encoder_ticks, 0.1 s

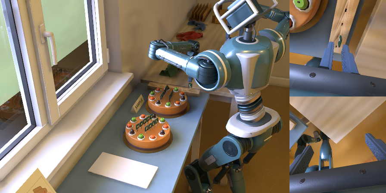R joints 119 75 -94 121 -70 107 -131, 338 -319 304, 0 0 -100, 0 -100 0, 110. L joints 92 9 -103 96 -89 77 -61, 397 -33 104, 0 0 -100, 54 -84 0, 18. Torso joints 376. Base. Camera -860 1300 1070, 67 -53 -51, -62 -78 -1
3405,2899,984,3429,1251,3264,561,110,3098,2150,877,3140,1034,2926,1356,18,376,0,0,2048

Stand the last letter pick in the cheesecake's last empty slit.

3405,2899,984,3429,1251,3264,561,110,3086,2146,869,3132,1023,2916,1346,18,376,0,0,2048
